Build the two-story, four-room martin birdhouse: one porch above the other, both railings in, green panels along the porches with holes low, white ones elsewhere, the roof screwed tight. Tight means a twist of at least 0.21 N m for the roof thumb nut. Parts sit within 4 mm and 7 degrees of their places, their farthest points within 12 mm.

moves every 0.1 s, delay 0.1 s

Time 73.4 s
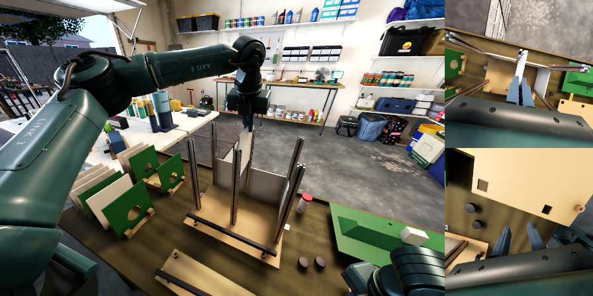C531 R569620269500600500513500401034e630543230 L521555361514596525590498457004e444516322 E519531

L501543497482501502506
L501543497481501501500
L501541497483501501500
L501544498490500500506
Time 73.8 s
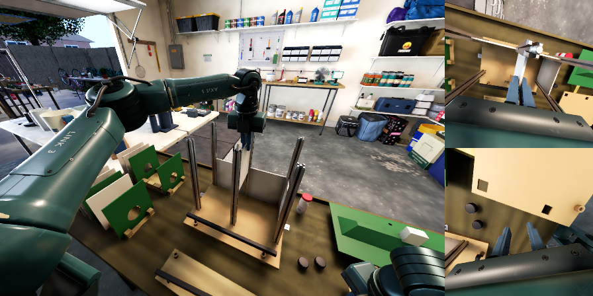C531 R569620269500600500513500401034e629543230 L521572360509600502590492458005e450526326 E519531

L501548499496500499500
L501551500
L501551499
L501543499
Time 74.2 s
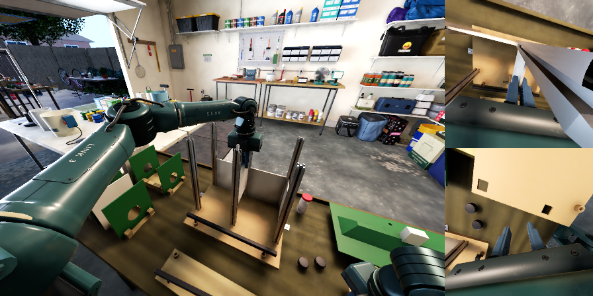C531 R569620269500600500514500401034e630543231 L521593360508600496590491458005e450536328 E519531

L501531500
L501519500
L501512500500500499510e500502500
L501506500500500499509
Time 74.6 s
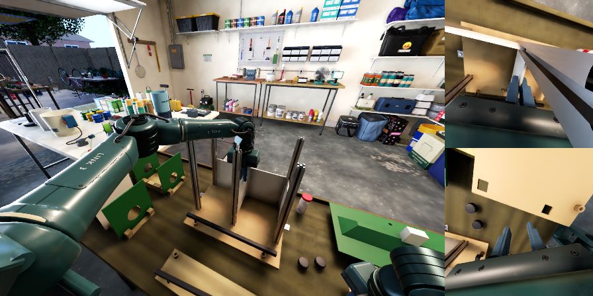C531 R569620269500600500514500401034e630543230 L521605360509600496590490458005e450540328 E519531

hold
hold
hold
hold
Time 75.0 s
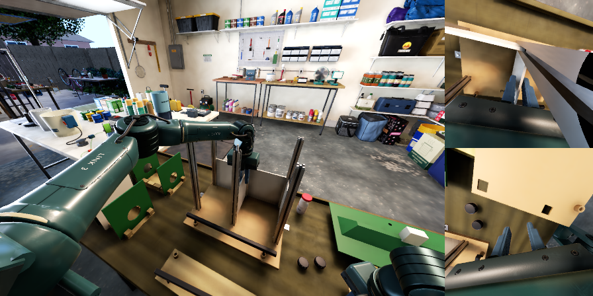C531 R569620269500600500513500401034e629543231 L521606360509599496590490458014e450540328 E519531

hold
L500487500500500500506
L500472500
L500456500
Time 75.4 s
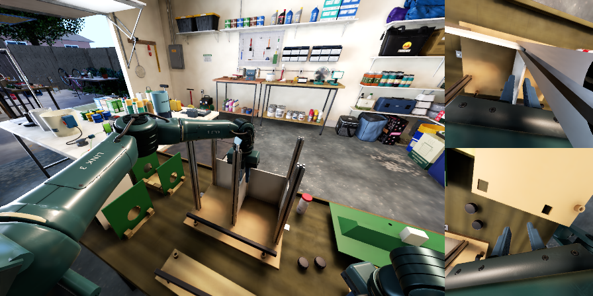C531 R569620269500600500513500401034e629543230 L522601360510599496590489458020e450538328 E519531

L499448499
L498443500
L494444500
L482450499501500500500
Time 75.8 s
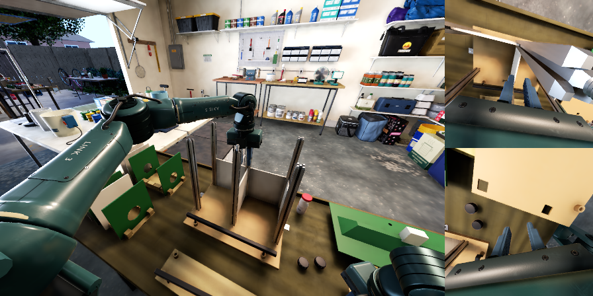C531 R569620269500600500514500401034e629543231 L520578360510599496590489458020e449528326 E519531

L468456498502500500500
L458462498503500499500
L455465498504500499500
L453468498504500500500
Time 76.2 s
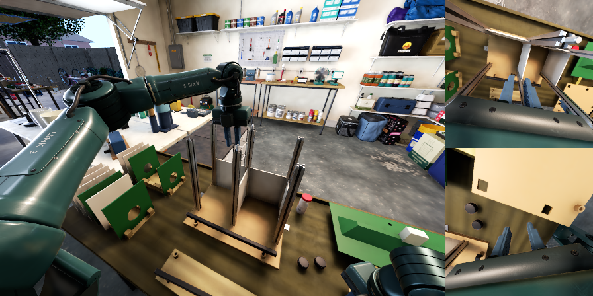C531 R569620269500600500514500401034e630543230 L505561359511599501590490458020e434521323 E519531

L452470497504500500500
L449476497504500500500
L447483497504500499500e456498481
L445492497504500499500
